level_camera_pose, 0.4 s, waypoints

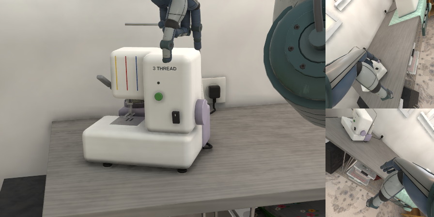R 404 142 739, 0 100 0, -15 0 99, 93, tips 15 -10 122, 21 103 119, 4 105 123, -13 105 119, -28 101 98. L 32 135 900, 0 100 0, -50 0 -87, 65, tips 15 10 122, 16 -103 119, 7 -36 87, -9 -31 80, -19 -32 72. Camera 435, -1 26 97, 100 3 0
R601535435500600500485500599093t500500500i500500500m500500500r500500500l500500500 L508534475500600500450500413065t500500500i500500500m500500500r500500500l500500500

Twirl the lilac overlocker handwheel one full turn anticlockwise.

L509535476493600504443499418054t500494500i500505502m499500500r500500497l500500499
